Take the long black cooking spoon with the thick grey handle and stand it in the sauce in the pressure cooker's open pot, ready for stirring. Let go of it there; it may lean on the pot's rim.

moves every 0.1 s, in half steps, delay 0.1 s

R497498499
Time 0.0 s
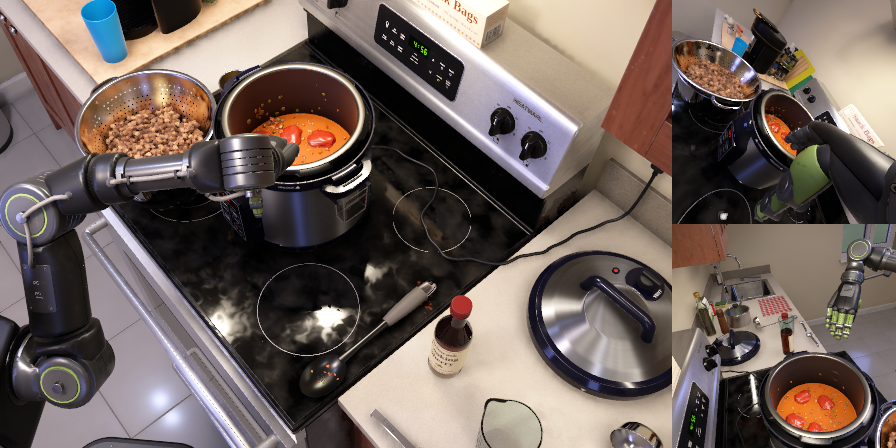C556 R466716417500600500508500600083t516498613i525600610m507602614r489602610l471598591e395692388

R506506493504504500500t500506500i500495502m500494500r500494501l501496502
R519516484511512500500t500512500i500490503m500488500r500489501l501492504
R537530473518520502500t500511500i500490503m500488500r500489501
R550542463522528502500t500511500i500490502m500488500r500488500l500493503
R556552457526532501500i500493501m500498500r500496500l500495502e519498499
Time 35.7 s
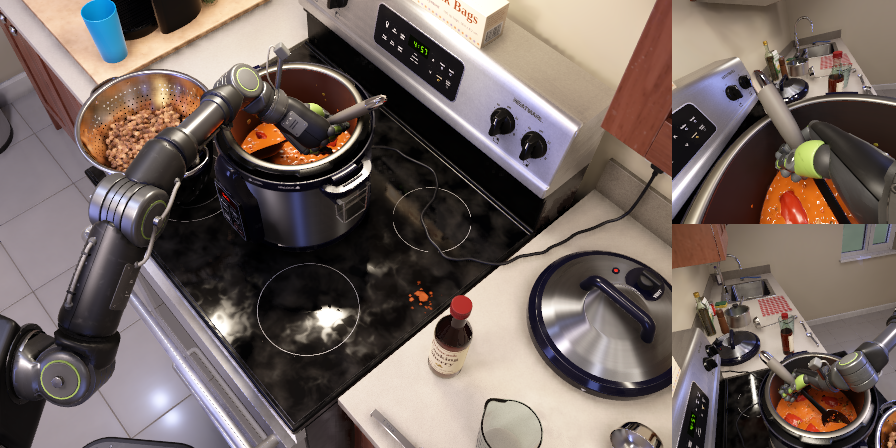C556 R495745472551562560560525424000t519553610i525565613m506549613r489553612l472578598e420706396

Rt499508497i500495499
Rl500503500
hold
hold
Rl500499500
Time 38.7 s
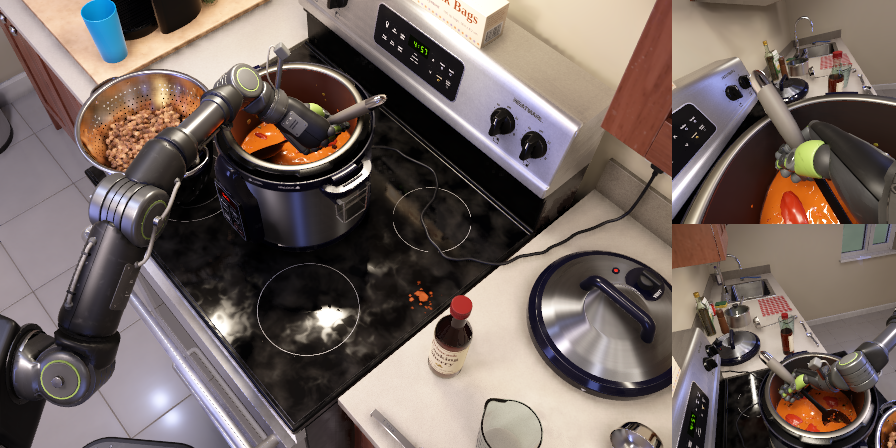C556 R495745472551562560560525424000t519553610i525564613m506549613r489552611l473562599e420706396

hold
hold
hold
hold
hold
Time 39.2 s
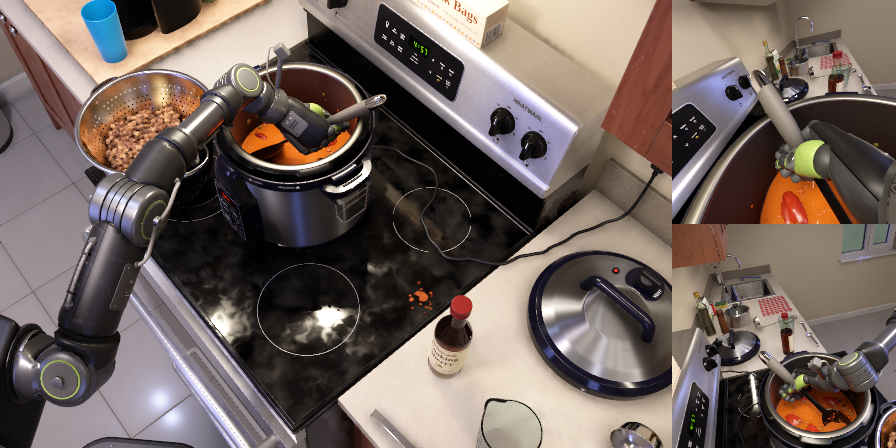C556 R495745472551562560560525424000t519553610i525564613m506549613r489552611l473562599e420706396

hold
hold
Rt500504499i500498500m500499500
Rt500499500i500501500m500501500
Rr500501500l500501500
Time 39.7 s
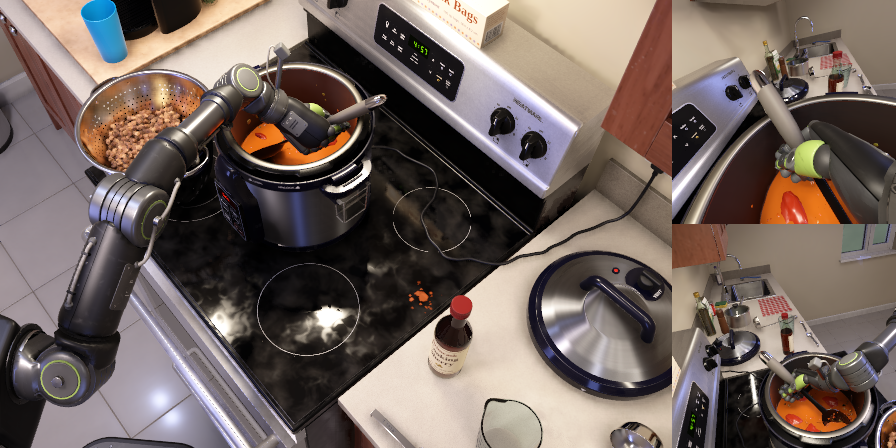C556 R495745472551562560560525424000t519552611i525565613m506549613r489552611l473562599e420706396

Rt500499500i500501500m500503500r500502500l500502500
Rt499498501i500503501m500504501r500504500l500503500
Rt499497501i500505501m500505501r500505500l500505500
Rt498485503i500512501m500512502r500512500l500507500
Rt497475503i500518500m500520503r500513501l499515499
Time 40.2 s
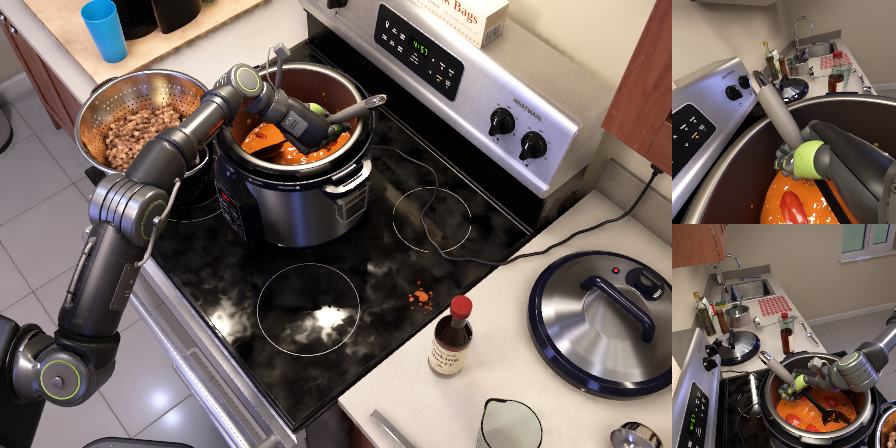C556 R495745472551562560560525424000t520551611i525569614m506552613r489556611l473564599e420706396

Rt497476502i500519499m500521502r500515501l499518498
Rt498483500i500510499m500513500r500509500l499514498
Ri500504500m501509499r500508499l499506499
Rr500506499l499500500
Ri500502500l500497501
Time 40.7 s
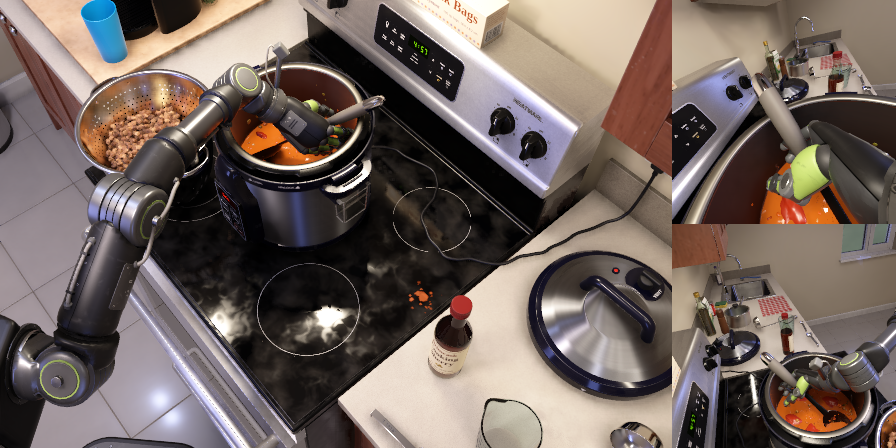C556 R494745472551562560560525424038t516525613i525584613m506575614r489574611l472581598e419705396

Ri500504500r500503500
R498494494503504503500t500497500i501507499m500503500r500504500l500501500
R496486489507512506500i501508499
R493476483513520510500i501508499
R491472478516524513500
